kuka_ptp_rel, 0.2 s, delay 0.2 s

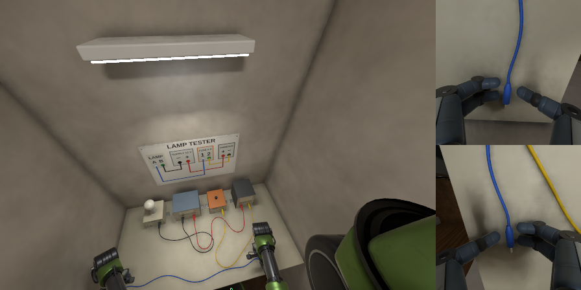R joints 13 -22 97 -10 -113 -14, 218 -270 860, 0 -1 -100, 100 2 0, 24, tips 0 -21 128, 12 20 130, -12 20 130. L joints 37 -9 86 -26 -108 -40, 254 411 860, 0 1 -100, -100 4 0, 24, tips 0 21 129, 12 -20 130, -12 -20 130. Torso joints 832. Base. Camera 113 -18 1843, 72 -16 -68, -22 -98 0

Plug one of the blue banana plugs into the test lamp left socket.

R: PTP_REL {A1 0.02, A2 -0.04, A3 0.09, A4 -0.01, A5 -0.03, A6 -0.03}
R: GRIP(24.6)
R: SET_thumb({thumb_x 0.0, thumb_y 0.3, thumb_z 1.0})
L: PTP_REL {A1 0.01, A2 -0.05, A3 0.11, A4 -0.01, A5 -0.04, A6 -0.04}
L: GRIP(24.2)
L: SET_thumb({thumb_x 0.0, thumb_y 0.7, thumb_z 1.2})
L: SET_index({index_x 0.0, index_y 1.4, index_z 0.9})
